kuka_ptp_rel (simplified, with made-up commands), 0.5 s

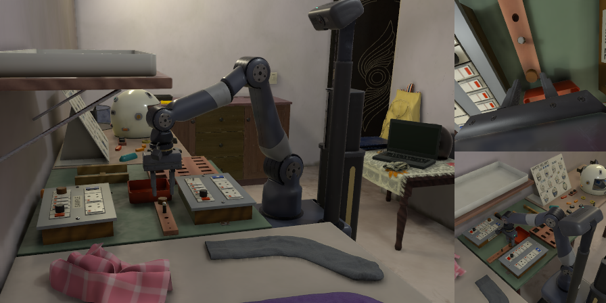R joints -16 28 79 0 74 104, 500 125 32, -1 0 -100, 100 3 -1, 41. Torso joints 358. Base. Camera 614 1330 462, -24 -94 -25, -97 25 1

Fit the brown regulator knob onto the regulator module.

PTP_REL {A1 0.12, A2 0.46, A3 0.04, A4 -0.07, A5 -0.58, A6 -0.38}
